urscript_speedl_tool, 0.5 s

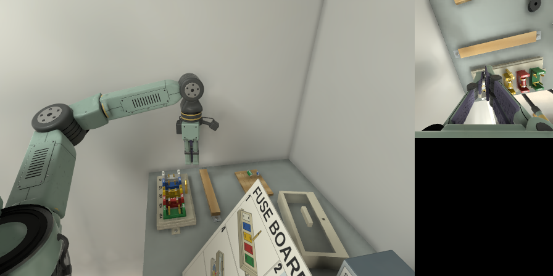R -44 412 636, 1 100 1, -3 1 -100, 5. Base. Camera 524, 1 46 89, 100 -2 0

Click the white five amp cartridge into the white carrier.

speedl(in_tool([-0.129, -0.004, 0.039, -0.01, 0.00, -0.39]), a=5)
rq_move(255)
set_base([0.000, 0.000, 0.000])
